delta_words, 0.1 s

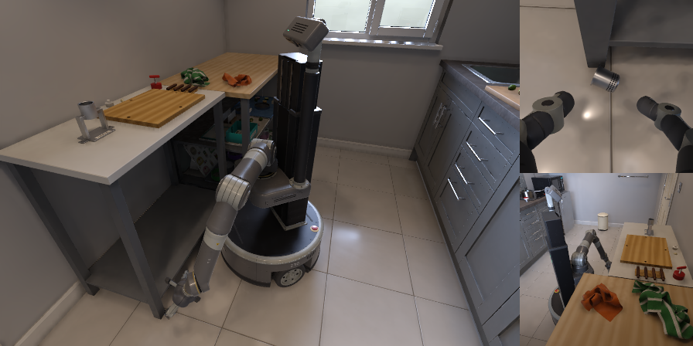R -366 1143 657, -51 83 22, 34 -4 94, 70, tips 0 -48 176, 30 124 158, 0 45 178, -30 125 156. Base. Camera 1315, 1 56 83, 100 -1 0

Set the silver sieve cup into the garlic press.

R left 21 down 30 away 10 cw 8 open 1t500500500i500502499m500500500r500500499 B500500500
